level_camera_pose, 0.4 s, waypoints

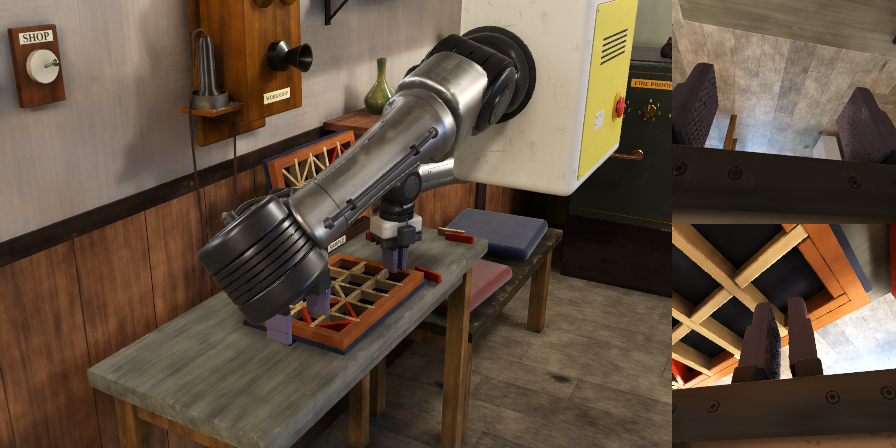R 118 608 1391, -1 100 0, 86 1 51, 11. L -59 529 999, 1 100 1, 52 -1 85, 94. Camera 668, 0 35 94, 100 1 0
R529652598499600500586501551011 L485632500501600501552499585094

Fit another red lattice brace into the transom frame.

R549654609500600500573500568010
